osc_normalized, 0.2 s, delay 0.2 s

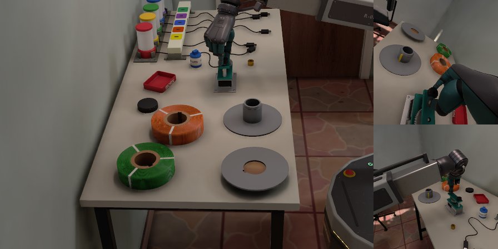R 699 55 113, 1 0 -100, 51 86 1, 4, tips 16 29 122, 16 64 122, 7 32 70, -8 28 65, -17 31 57. Base. Camera 756 1606 954, 4 -82 -57, -100 0 -6

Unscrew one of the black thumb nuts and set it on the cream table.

[-0.005, -0.004, 0.062, -0.011, 0.008, -0.032, 1.00, -0.003, -0.020, 0.009, -0.001, 0.014, 0.006, 0.000, 0.001, -0.007, 0.000, 0.000, 0.000, 0.000, 0.000, 0.000, 0.000, 0.000, 0.000]
